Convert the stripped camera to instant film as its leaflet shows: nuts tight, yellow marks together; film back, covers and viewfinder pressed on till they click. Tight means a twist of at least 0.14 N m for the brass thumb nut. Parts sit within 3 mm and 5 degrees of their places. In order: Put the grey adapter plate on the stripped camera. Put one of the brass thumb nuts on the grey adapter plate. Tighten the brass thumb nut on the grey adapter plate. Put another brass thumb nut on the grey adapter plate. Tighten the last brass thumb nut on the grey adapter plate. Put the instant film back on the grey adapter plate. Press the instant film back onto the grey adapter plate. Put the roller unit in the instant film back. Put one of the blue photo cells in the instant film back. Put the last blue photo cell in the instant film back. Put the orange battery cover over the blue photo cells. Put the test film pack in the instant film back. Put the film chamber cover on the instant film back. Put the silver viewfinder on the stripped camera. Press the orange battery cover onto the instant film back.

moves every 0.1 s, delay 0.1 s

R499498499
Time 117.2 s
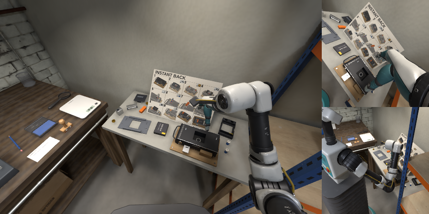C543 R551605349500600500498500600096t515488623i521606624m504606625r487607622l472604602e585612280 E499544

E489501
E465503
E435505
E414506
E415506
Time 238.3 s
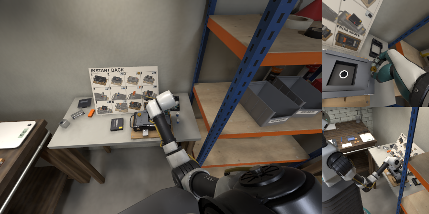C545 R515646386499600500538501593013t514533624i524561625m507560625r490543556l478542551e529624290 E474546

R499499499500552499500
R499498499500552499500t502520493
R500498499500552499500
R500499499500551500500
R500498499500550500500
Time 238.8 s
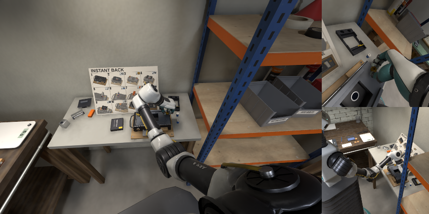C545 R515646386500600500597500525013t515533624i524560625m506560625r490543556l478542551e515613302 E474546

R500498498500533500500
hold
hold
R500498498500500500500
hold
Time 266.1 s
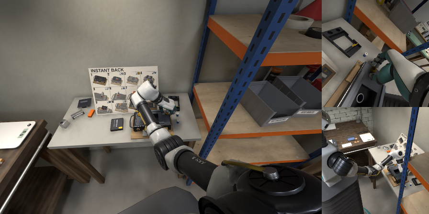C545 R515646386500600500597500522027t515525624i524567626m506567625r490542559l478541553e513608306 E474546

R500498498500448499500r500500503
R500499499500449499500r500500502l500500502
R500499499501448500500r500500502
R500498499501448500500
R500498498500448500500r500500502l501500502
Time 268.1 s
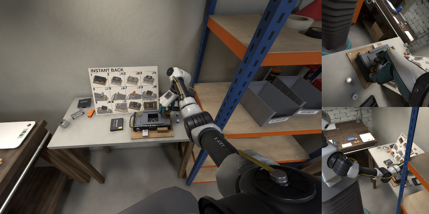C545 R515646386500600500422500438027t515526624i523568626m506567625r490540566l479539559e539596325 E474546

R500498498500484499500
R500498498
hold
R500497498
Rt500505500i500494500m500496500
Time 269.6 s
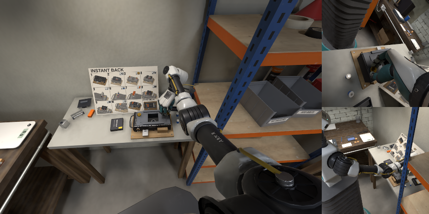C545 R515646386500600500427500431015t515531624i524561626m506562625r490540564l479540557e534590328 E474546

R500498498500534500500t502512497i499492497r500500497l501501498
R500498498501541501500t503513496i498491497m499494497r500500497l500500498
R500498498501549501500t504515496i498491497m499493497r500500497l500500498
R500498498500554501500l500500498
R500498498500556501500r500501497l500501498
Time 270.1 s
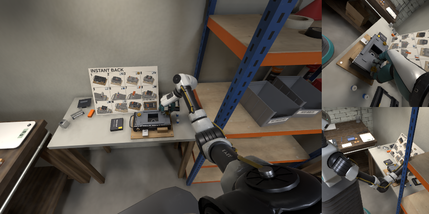C545 R515646386501600500400501497013t514533624i524560626m506561625r490540559l479540554e550608315 E474546

R499498498500557500500l500501498
R499498499501557500500
R499498499501556500500
R499498499501556500500i498489496r499501499l500501499
R499498499500556499500
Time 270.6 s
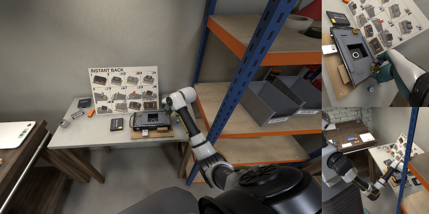C545 R514646386500600499444500583013t514533624i524561626m505561625r490541557l479541552e552622296 E474546

R500498499500556499500
R500498499500557499500r500502499
R500498499500557499500
R499498499500557498500
R499498499500557498500
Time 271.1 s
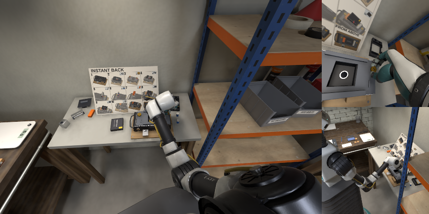C545 R515646386499600499541501591013t515533624i525560626m505560624r490543556l478542551e529624290 E474546

R500498499500557499500
R500498499500556500500
R500498499500556500500
R500498499500556499500
R500497498500541499500
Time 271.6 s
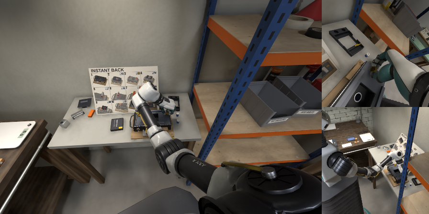C545 R515646386499600500599501513013t515532624i525560625m505560624r490543556l478542551e514611304 E474546

Rt504516495m501496499
R500497498500504500500
hold
hold
R500498499500500501500t503514495i497491497
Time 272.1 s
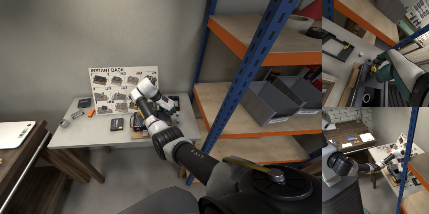C545 R515646386501600500599499486013t515532624i525560625m507560625r490543556l478542551e512602312 E474546

R500498499500501501500t501506498i499496499m500498499
R500498498500499500500t500499500i500501500m500501500
R500498498500494500500t500498500i501502500m500503500
R500499499500477500500t500496500i500505500m500505500
R499499499501459500500t500495500i500507500m500507500r500499502l500499501
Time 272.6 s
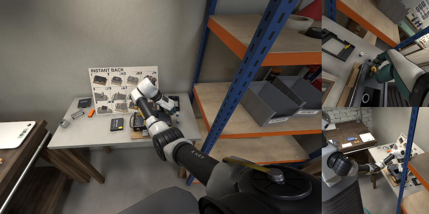C545 R515646386500600500600500492018t515529624i525562626m507562625r490543556l478542551e512603312 E474546

R499499498501450500500t500495500i499506500m500504500r500498506l500499503
R500498497500448500500t500498500i499503500r500499505l500499503
R500498498500448499500r500499503l501498506
R500499499501448499500t500501500r500498504
R499499499501447500500l500500503
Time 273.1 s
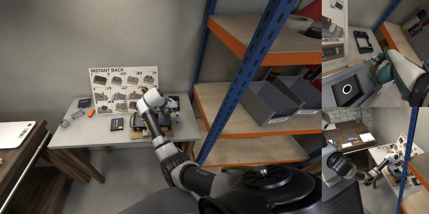C545 R515646386500600500568500573028t515525624i524568626m507567625r490541561l478540556e519619296 E474546

R500498499500448500500r500499503l500500502
R500498499500448500500r500500502l500500502
R500498499500448500500
R499499498500448501500r500501501
R499499498500449501500r500501501
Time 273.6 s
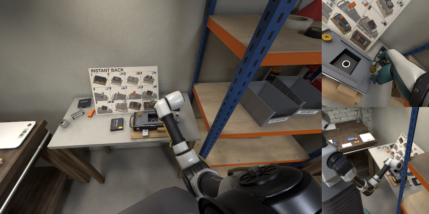C545 R515646386501600500481500598027t515526624i524568626m507567625r490539565l478539560e537625290 E474546

R499498499500448501500
R500498499499448500500
R500498500499448500500
R500498500499448501500
R500498500499448501500
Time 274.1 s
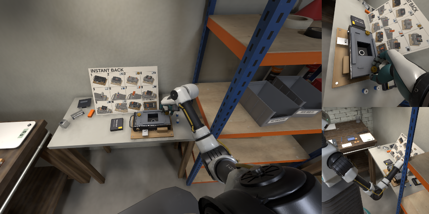C545 R514646386501600501410501544027t515526624i524568626m507567625r490540566l478539560e555618301 E474546

R500498499499448501500
R499497499499449500500
R499497499499450500500
R499497499499457500500
R500497498500465500500
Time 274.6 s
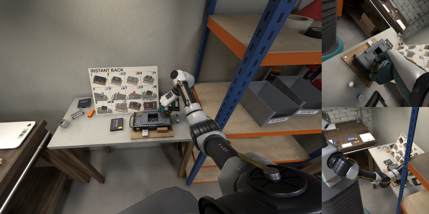C545 R514646386500600500410500456027t515526624i524568626m507567625r490540566l478539560e545602320 E474546

R500498498500469499500
R500497498500476499500
R499497497500487499500
hold
hold
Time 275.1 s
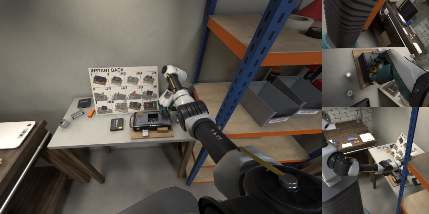C545 R515646386500600500435500424027t515526624i524568626m507567625r490540566l478539560e532587330 E474546

R500498498500500500500
R500498498
hold
Rt500505500i500494500m500496500
R499497498500501500500
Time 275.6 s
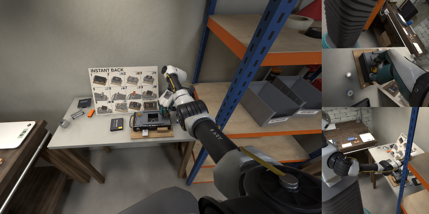C545 R515646386500600500435500424027t515526624i524568626m507567625r490540566l478539560e532586330 E474546

R499498498500502500500t500505500i500494500m500496500
R500498498501502500500t500504500i500494500m500496500
R500498498501502500500t500499500i500499500m500496501
R500498498500502500500t500499500m500498500
R500498498500503500500t501508498i499494498m499497499r500500499l501500499
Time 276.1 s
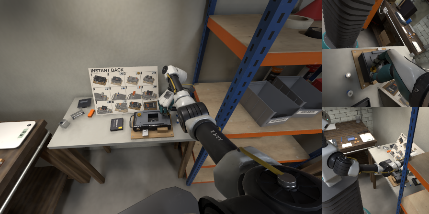C545 R515646386500600500433500426018t515530625i524562626m507562626r490540566l478539560e533588329 E474546

Rt502517495i498490497m499494496r500500497l501500497
R500499498500508500500t502517495i498489497
R500498499500520500500m500493497r500500497
R500498499500530500500r500500497l501500498
R500498498500535500500t501517495i498488496m500492497l501500498
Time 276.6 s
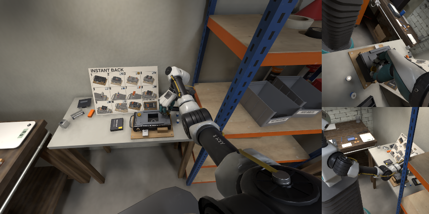C545 R515646386500600500419500441014t515533624i524561626m506561625r490540563l479539557e537594326 E474546

R500498498500542500500t502519493i498487495m500491496r500500497l500500498
R501498498501548500500t502521492i497486495m499490495r500500497l500500498
R501498498501553501500i497487495l500500498
R500498498501555501500r500501497l500501498
R500498498500557500500m500490496l500501498
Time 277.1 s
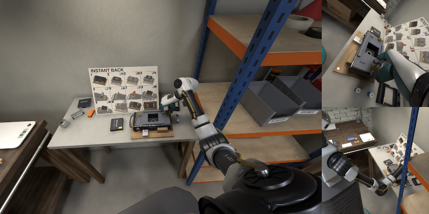C545 R515646386500600500402500519013t514533624i524560626m505561625r491540559l479539554e554611310 E474546

R499498498500557500500
R499498498501556500500
R499498498501555500500t503520493r499501499l500501499
R500498498501555499500
R500498498500555499500
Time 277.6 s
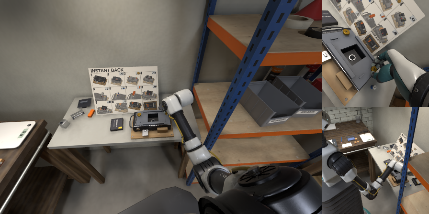C545 R514646386499600500463500593013t514533624i524561626m506562625r490541557l478541551e548624293 E474546

R499498498500555499500i497486495r500502499
R499498498500555498500
R499498498499556498500
R499498498499557499500
R499498498500558499500
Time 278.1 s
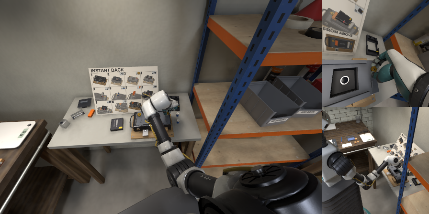C545 R514646386499600500558501582013t513533624i524561626m506562625r490543556l478541551e524622291 E474546

R499498498499558499500
R499498498499557499500t506520493
R499498498499556499500t507518494
R499497497499541499500t509520493m500489495
R499497496499519499500t510520493
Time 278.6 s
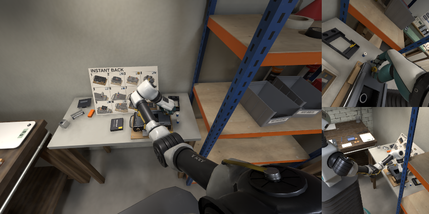C545 R514646386500600501600500495012t510534623i524559625m506562625r490543556l478541551e512606308 E474546

R499497496499505500500t511520493
hold
Rt511519494i497489496m499489495
Rt505509498i499495498m500495498
R499498496499501500500t499500500i500501500m500501500
Rt500498500i500503500m500503500
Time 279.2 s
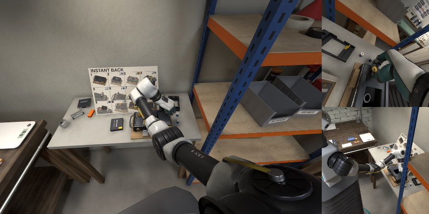C545 R514646386500600501599500487013t510533624i525559625m507563625r490543556l478541551e511602312 E474546

R499498497500498500500t500496500i500504500m500504500
R499498498500482500500t502494500i500507499m500506500r500499502l500499502
R500499499500463500500t504495500i499506499m500503500r500498506l501498505
R500499499500452500500r500499504l500499504
R501499498500449500500t503499500i499501500r500497504
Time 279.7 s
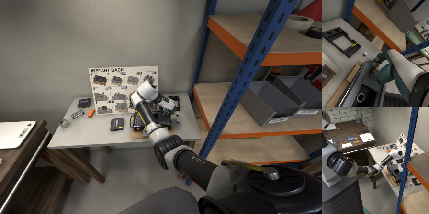C545 R515646386500600500598500521027t512527624i524568625m506568625r490541559l479540554e513608307 E474546

R501498498500449500500r500498504l500500502
R500498499501449499500
R500498499501448500500
R500499499500449500500r500500502l500500502
R500498499500449500500
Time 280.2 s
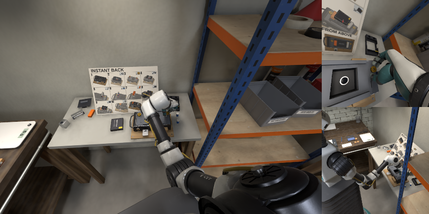C545 R515646386500600500542500591027t514526624i524568625m506568625r490539564l478540557e524622291 E474546

R499498499501449500500r500501501
R499498498500449500500r500501501l501500501
R500499498500449500500
R500499499500448501500
R500498499499448501500l500499501
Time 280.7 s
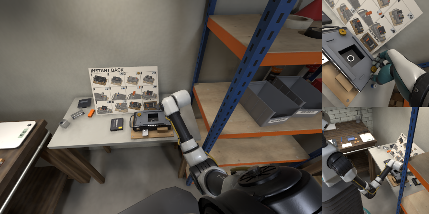C545 R515646386501600501453500588027t514526624i524568625m506568625r490540566l479540559e545624292 E474546

R500497500499463501500
R499498500499484501500
hold
R499498498
Rt501501501i500499501m500497500
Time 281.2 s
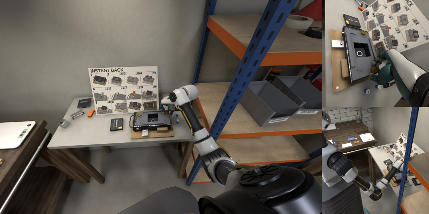C545 R514646386500600500421500561027t514526624i524568625m506568625r490540566l479539560e555619299 E474546

Rt501504501i500496501m500495500
R501499499500501500500m500495500
R500499499500502500500t500506500i500493500m500495500
R499499499500502500500t500506500i500493500m500499500
R499499499500502500500t500506499i500493499
